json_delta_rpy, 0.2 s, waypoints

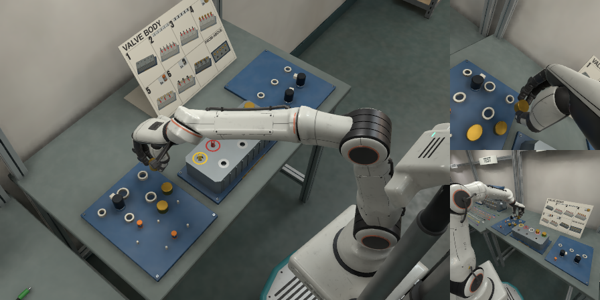R 612 348 101, 1 1 -100, 98 20 1, 24, tips 22 43 176, 34 88 178, 9 88 178, -15 61 79, -31 60 72. Base. Camera -111 679 1224, 45 -38 -81, -64 -77 0

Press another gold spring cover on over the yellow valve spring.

{"arm": {"position": {"x": -21.4, "y": -43.4, "z": 14.0}, "rotation": {"roll": -0.8, "pitch": 0.1, "yaw": 0.0}, "grip": 0.07, "thumb": {"thumb_x": 2.6, "thumb_y": 29.5, "thumb_z": -10.3}, "index": {"index_x": -2.8, "index_y": -14.6, "index_z": -4.9}, "middle": {"middle_x": -1.1, "middle_y": -14.5, "middle_z": -5.8}, "ring": {"ring_x": -0.5, "ring_y": 0.7, "ring_z": -0.5}, "little": {"little_x": 0.6, "little_y": -0.1, "little_z": 0.0}}, "base": {"forward": -0.1, "left": -0.1, "turn_left": 0.0}}
